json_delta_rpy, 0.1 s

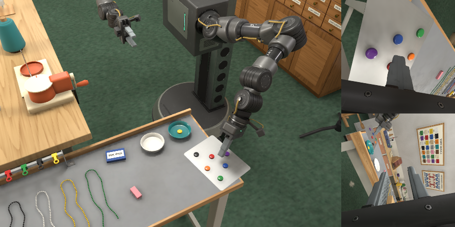R 442 177 191, -2 100 0, 0 0 100, 35. L 359 766 38, 53 21 -82, 76 31 57, 0. Camera 831 1289 946, -32 -62 -72, -89 46 0

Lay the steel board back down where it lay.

{"left": {"position": {"x": -0.1, "y": 0.0, "z": -4.0}}}
